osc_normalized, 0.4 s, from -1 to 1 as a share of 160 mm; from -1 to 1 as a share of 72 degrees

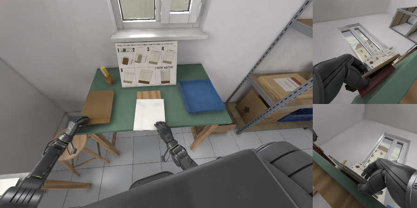R 400 -105 17, 87 26 -42, 40 12 91, 21, tips 13 22 104, 18 56 105, 3 55 105, -10 56 102, -23 58 92. L 546 276 33, 61 -66 -44, -30 32 -90, 7, tips 11 -30 104, 17 -48 104, 3 -50 105, -11 -46 103, -23 -45 91. Base. Camera 122 -20 633, 57 -17 -80, -28 -96 0

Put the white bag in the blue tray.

[0.000, 0.000, 0.000, 0.000, 0.000, 0.000, 0.74, 0.001, 0.010, 0.000, 0.000, -0.029, 0.000, 0.000, -0.036, 0.001, 0.000, -0.045, 0.000, 0.000, -0.042, 0.000, 0.002, 0.001, -0.005, 0.000, 0.000, 0.000, 0.65, 0.003, 0.063, 0.013, 0.000, -0.052, 0.008, 0.000, -0.045, 0.003, -0.004, -0.051, 0.006, 0.000, -0.042, 0.001, 0.000, 0.000, 0.000]
